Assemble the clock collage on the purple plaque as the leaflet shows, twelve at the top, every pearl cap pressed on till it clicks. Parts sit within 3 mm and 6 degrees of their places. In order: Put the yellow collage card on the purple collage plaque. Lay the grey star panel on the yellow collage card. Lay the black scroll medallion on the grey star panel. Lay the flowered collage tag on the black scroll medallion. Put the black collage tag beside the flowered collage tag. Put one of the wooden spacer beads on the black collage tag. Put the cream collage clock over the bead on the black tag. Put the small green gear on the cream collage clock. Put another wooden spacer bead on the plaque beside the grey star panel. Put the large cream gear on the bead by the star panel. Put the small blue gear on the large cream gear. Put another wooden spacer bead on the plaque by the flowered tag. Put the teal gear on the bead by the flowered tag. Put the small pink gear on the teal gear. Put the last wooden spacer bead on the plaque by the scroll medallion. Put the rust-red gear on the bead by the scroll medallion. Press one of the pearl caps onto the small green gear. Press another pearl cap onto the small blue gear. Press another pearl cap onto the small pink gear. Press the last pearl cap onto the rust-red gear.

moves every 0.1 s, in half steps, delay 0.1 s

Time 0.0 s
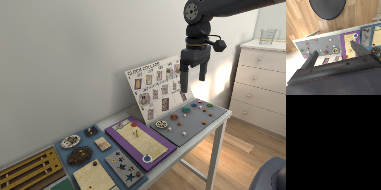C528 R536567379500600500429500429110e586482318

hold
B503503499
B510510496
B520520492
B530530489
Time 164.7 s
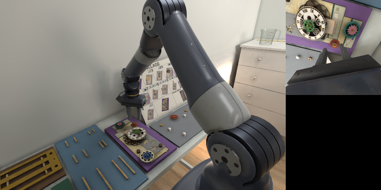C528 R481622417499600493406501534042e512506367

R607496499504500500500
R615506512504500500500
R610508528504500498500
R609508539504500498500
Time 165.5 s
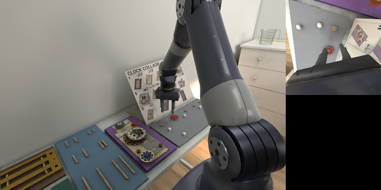C528 R525625429500600499406500534042e534505374

R520520509503500499500
R506510501
hold
hold
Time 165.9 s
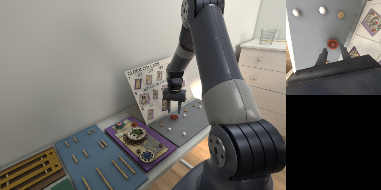C528 R528628431500600500406500534042e535507376

hold
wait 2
R498498499
hold
hold
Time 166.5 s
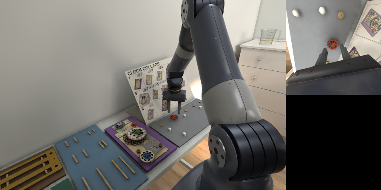C528 R528628431500600500406500534042e535507376

hold
R501498498500500500514
hold
hold
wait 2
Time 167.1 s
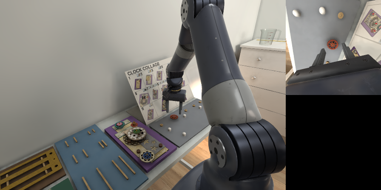C528 R528628430500600500406500534056e535507376

hold
R502510497
R501520494
R501526494
R502528497
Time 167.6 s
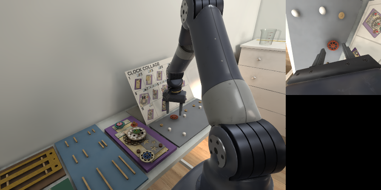C528 R528631430500600500406500534056e535508377

R501522498
R500514500
hold
R501500498
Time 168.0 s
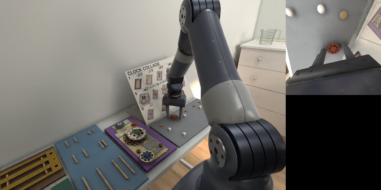C528 R528636430500600500406500534056e535511379

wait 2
R501498498500500500460
R501498498500500500460
R500498500500500500460
hold
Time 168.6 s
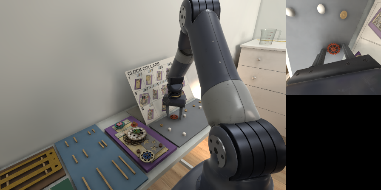C528 R528636430500600500406500534056e535510379

hold
hold
R501500498500500500460
R501500498500500500490
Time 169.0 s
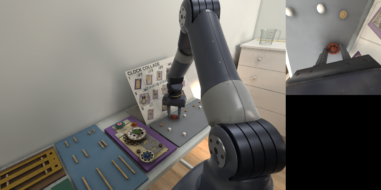C528 R528636430500600500406500534040e535511379

R501500498500500500490
R501500498500500500490
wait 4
R501486498
R499470497
R489454487
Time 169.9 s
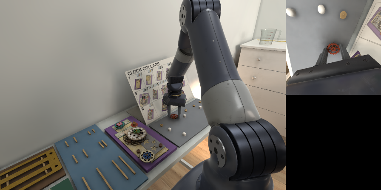C528 R528631429500600499406500534040e535509378

R475448474
R457462455
R440484436
R428496432
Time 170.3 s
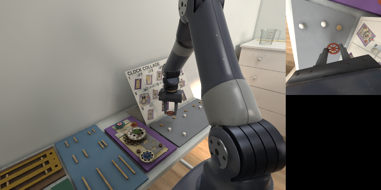C528 R519625420500600500406500534040e531501369

R421498437499500502500
R411500454
R403500472
R403500497
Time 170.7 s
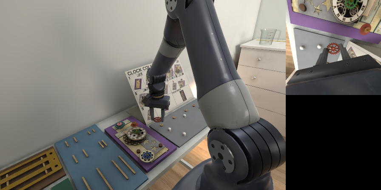C528 R500625410500600500406500534040e521500364

R402500518
R406500527
R418502527
R442508520
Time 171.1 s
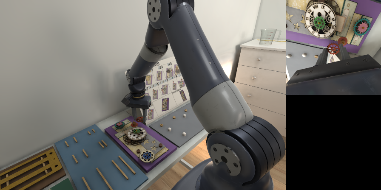C528 R479625415500600499406501534040e510506366

R468512512
R488506505
hold
hold
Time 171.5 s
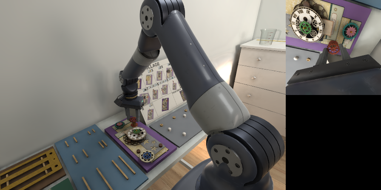C528 R475627417500600499406500534040e508509368

hold
hold
hold
R503500499
hold
hold
R503498499
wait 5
R501502498
R501506498
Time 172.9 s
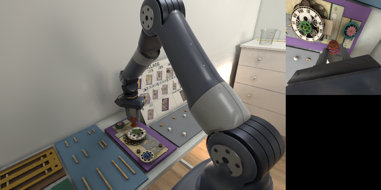C528 R475627417500600499406500534040e508509368

R501508498
R503508499
R503508499
R500510500
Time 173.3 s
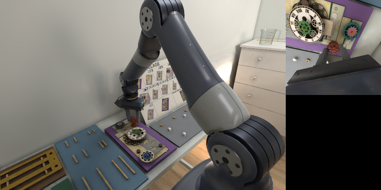C528 R475629417500600499406500534040e507510369

R500510500
R501508498
R503506499
R503504499
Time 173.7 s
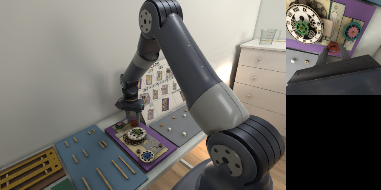C528 R475631417500600499406500534040e507511370

hold
R501500498
hold
hold
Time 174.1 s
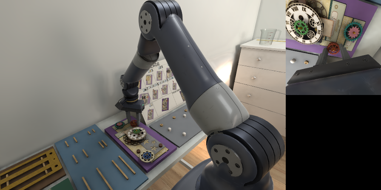C528 R475632417500600499406500534040e506511370

R501498498500500500512
hold
hold
hold
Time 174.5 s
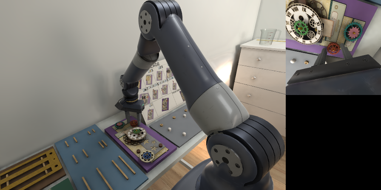C528 R475632417500600499406500534052e506511370

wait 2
R503496499
R503484499
R508470498
R530464492
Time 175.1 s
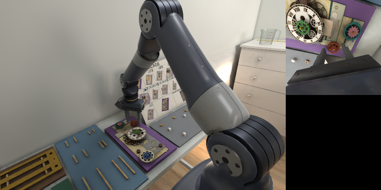C528 R476629417500600499406500534052e508510368

R557464484
R584476479
R599494476
R607502474
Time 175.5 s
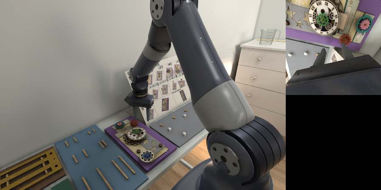C528 R495624412499600499406500534052e518502364

R604502474
R600504474
R589508477
R564516484
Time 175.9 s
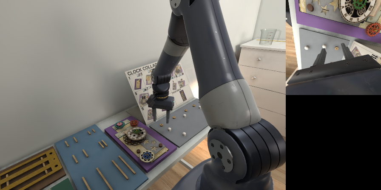C528 R516626406499600499406499534052e528497363

R533520491
R511514497
hold
hold
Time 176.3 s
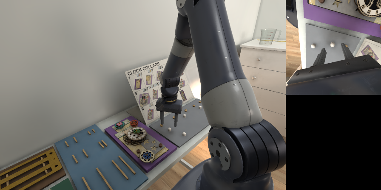C528 R518628406500600499406500534052e530498364

R501500498
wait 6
R500500500
hold
hold
hold
R499510497500500500476
R501520494
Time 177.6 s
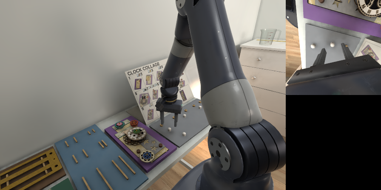C528 R518629406500600499406500534050e529499365

R503526495
R502528497
R501524498
R500514500
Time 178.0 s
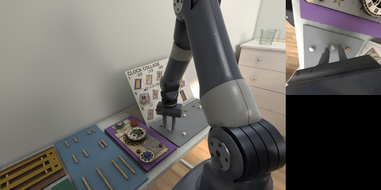C528 R518635405500600499406500534028e528502369

hold
R501500498
hold
hold
R500500500500500500472
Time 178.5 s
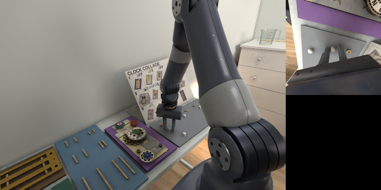C528 R518636405500600499406500534028e528502369

hold
hold
hold
hold
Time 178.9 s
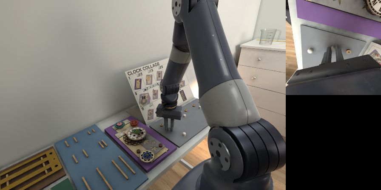C528 R518636405500600499406500534015e528502370

hold
R501484498
R499466497
R489448496
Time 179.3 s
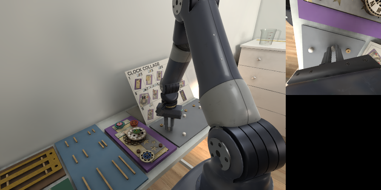C528 R518633405500600499406500534015e529500367

R473440491
R441452482
R416474473
R404486471
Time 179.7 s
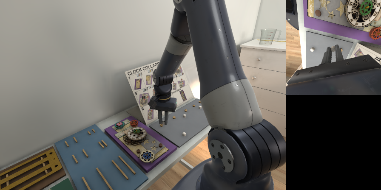C528 R504623401501600500406501534015e525495358

R402490470
R402490470
R412492473
R436494479
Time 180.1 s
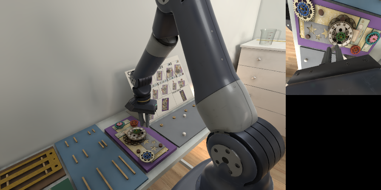C528 R483621395501600499406501534015e515496354

R460496486
R482496495
R495498497
hold
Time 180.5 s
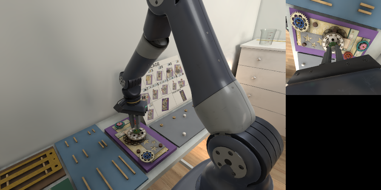C528 R479620393500600499406500534015e512496353

R503500499
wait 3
R504500500
hold
hold
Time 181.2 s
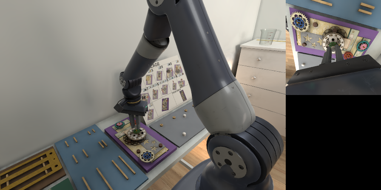C528 R480620393500600499406500534015e512496353

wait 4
R501504498
R501508498
R503510499
R502510501
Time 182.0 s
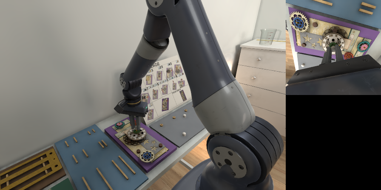C528 R480622393500600499406500534015e512497354

R502508501
R501508498
R501508498
R501508498
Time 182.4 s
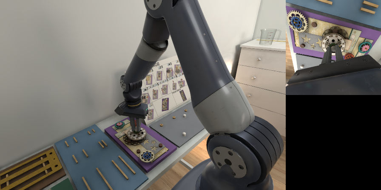C528 R480624393500600499406500534015e511498355

R502510501
R503512499
R503514499
R501516498
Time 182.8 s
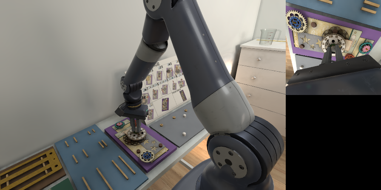C528 R480625393500600500406500534015e510498355

R501518498
hold
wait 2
R501508498
R503502499
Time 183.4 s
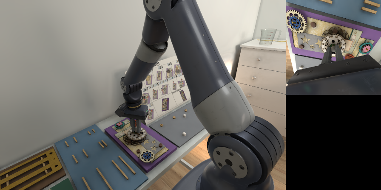C528 R480625393500600500406500534015e510499355

R501498498
R500496500
R500494500
hold
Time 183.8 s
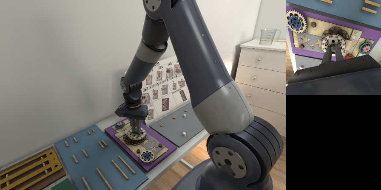C528 R480625393500600499406501534015e510499355

hold
R503494499
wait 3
R501496498500500500513
R501498498
hold
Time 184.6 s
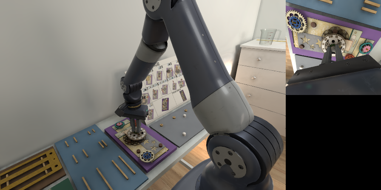C528 R480625393500600499406500534026e510498355

R503498499
R504486500
R511472501
R532472500
